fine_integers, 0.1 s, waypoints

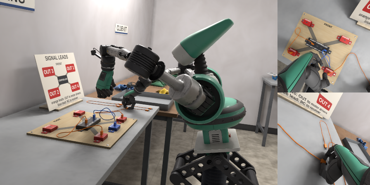R 498 -260 -2, 1 2 -100, 86 -52 0, 2, tips 18 34 106, 18 58 107, 7 44 65, -10 41 57, -21 41 52. L 502 65 151, -22 -68 -69, -38 -60 71, 12, tips 17 -28 106, 17 -66 108, 6 -44 74, -10 -40 66, -21 -39 60. Base. Camera 46 1324 419, 24 -95 -19, -96 -26 8
49819,-25987,-226,-27275,-15383,-209,165,1764,3438,10594,1832,5844,10743,661,4362,6457,-968,4090,5740,-2132,4060,5170,50224,6462,15146,22685,-5698,-704,1200,1728,-2796,10621,1735,-6600,10770,635,-4390,7448,-968,-3980,6643,-2141,-3878,5987,0,0,0

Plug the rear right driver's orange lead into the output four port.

50062,-24256,2825,-27275,-15380,-216,0,1789,4121,10254,1956,5210,10457,662,4462,6322,-967,4195,5623,-2142,4172,5049,50221,6466,15162,22665,-5798,-740,1241,1735,-2749,10649,1742,-6581,10833,650,-4400,7512,-974,-3984,6644,-2121,-3873,5992,12,-16,-3
